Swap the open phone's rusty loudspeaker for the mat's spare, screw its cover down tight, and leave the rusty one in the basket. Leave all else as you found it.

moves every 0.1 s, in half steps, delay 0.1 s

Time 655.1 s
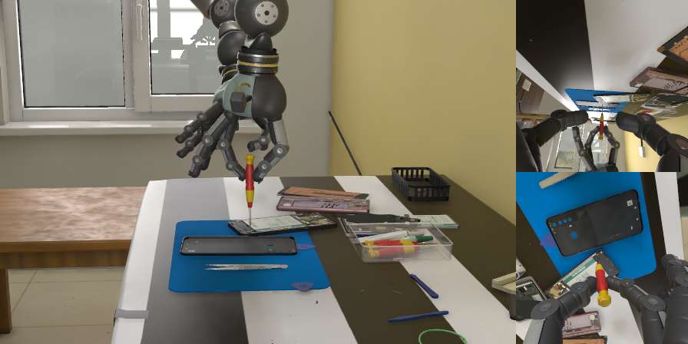C513 R497567524493600505405492531005t500487644i523578645m500510645r477578645e514470453 L492571579503571429600500504029t500524629i523398629m500477631r477397629e438466653

R500504496500616500500e499504491
R498502495503616499500
R498502495503614499500
R498504495500614500500e496522505
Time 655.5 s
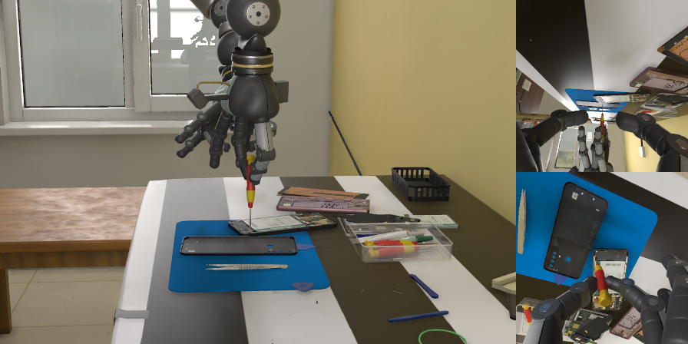C513 R497567523499600509463491592005t500487644i523578645m500510646r477578645e514472450 L492571579503571429600500504029t500524629i523398629m500477631r477397629e438466653

R498502495500608500500e501494518
R497498497501570498500e505474519
R496492498501522498500e505468513
R498490499500462500500e506462502
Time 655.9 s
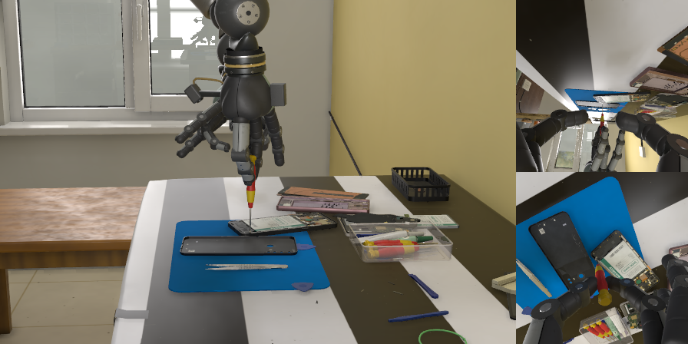C513 R497567523505600507532491594005t500487644i523578645m500510646r477578645e514472452 L492571579503571429600500504029t500524629i523398629m500477631r477397629e438466653

R500490500499414502500e504462500
R500494500499392502500e504464502
R497498501499390502500e502484501
R497498501500388500500
